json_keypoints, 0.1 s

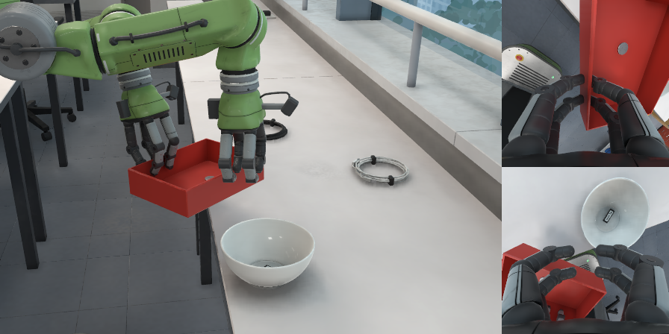R 500 -200 142, 5 -8 -100, -33 -94 6, 27, tips 18 -21 130, 18 22 131, -18 21 131, -18 -22 131. L 359 -53 108, 20 -24 -95, 62 -72 31, 0, tips 18 6 146, 18 -8 145, -18 -8 145, -18 6 146. Camera 366 -1066 565, 15 90 -42, 99 -16 1
{"right": {"points": [494.3, -190.3, 261.7, 508.1, -177.4, 140.8, 492.3, -221.7, 143.5], "thumb": [18.4, -21.5, 130.4], "index": [18.4, 21.6, 130.9], "middle": [-18.4, 21.2, 130.6], "ring": [-18.4, -21.5, 130.7]}, "left": {"points": [335.4, -24.2, 222.4, 365.3, -60.3, 111.5, 352.9, -45.9, 105.2], "thumb": [18.4, 6.1, 145.8], "index": [18.4, -7.5, 145.1], "middle": [-18.4, -7.6, 145.2], "ring": [-18.4, 5.9, 146.0]}}

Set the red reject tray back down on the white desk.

{"right": {"points": [488.7, -150.6, 264.7, 482.8, -131.3, 144.0, 471.2, -177.3, 146.6], "thumb": [18.4, -21.4, 130.5], "index": [18.4, 21.7, 130.8], "middle": [-18.4, 21.3, 130.5], "ring": [-18.4, -21.6, 130.6]}, "left": {"points": [334.8, -24.1, 222.8, 365.2, -60.5, 112.1, 352.8, -46.1, 105.8], "thumb": [18.4, -19.8, 129.5], "index": [18.4, 27.5, 122.1], "middle": [-18.4, 27.5, 122.2], "ring": [-18.4, -31.5, 117.6]}}
